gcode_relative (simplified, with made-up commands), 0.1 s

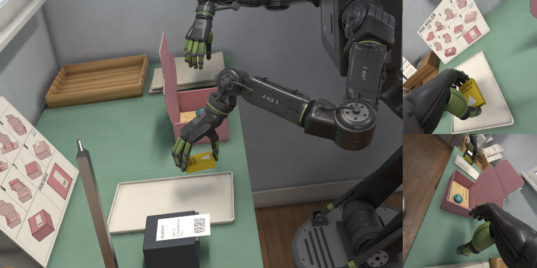R 476 -236 915, 11 3 -99, 34 94 7, 83, tips 15 -2 125, 21 96 126, 4 95 125, -13 96 122, -27 96 106. L 502 355 873, 1 2 -100, -99 -14 -1, 68, tips 17 -9 125, 21 -92 125, 4 -92 125, -13 -92 122, -27 -89 109. Base. Camera 416 1632 1598, 5 -89 -46, -99 1 -14

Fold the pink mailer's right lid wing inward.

T2 G91 G1 X-0.3 Y0.1 Z2.3 A0.0 B0.0 C0.0 S53.5
